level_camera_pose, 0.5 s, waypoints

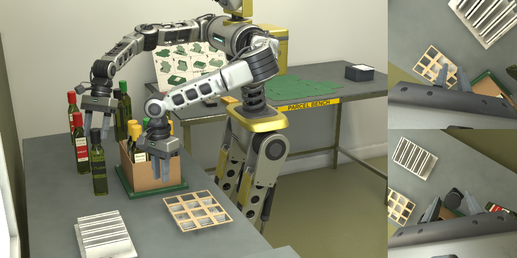R -331 550 1436, -16 93 -34, -89 0 45, 56. L -109 600 1223, 0 100 0, -76 0 65, 22. Base. Camera 1522, -1 35 94, 100 3 0
R417637609484593466411500545056 L473650556500600500424500565022 B500500500

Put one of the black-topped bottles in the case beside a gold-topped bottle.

R417638609483593466411500545000
